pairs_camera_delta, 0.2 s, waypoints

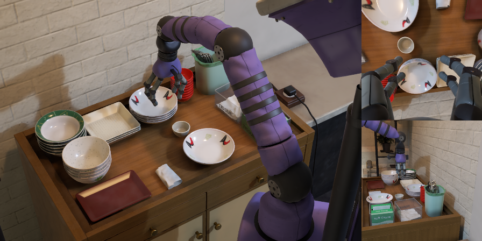R -51 -81 1961, -7 78 63, -87 26 -41, 72, tips 19 -44 147, 18 44 147, -18 44 146, -18 -44 147. Camera 2065, -2 -75 -66

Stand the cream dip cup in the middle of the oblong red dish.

position x=+35 y=+20 z=+22 rotation rx=+1.8 ry=+1.2 rz=-4.1 grip=+1 thumb thumb_x=+0 thumb_y=+0 thumb_z=+0 index index_x=+0 index_y=+0 index_z=+0 middle middle_x=+0 middle_y=+0 middle_z=+0 ring ring_x=+0 ring_y=+0 ring_z=+0
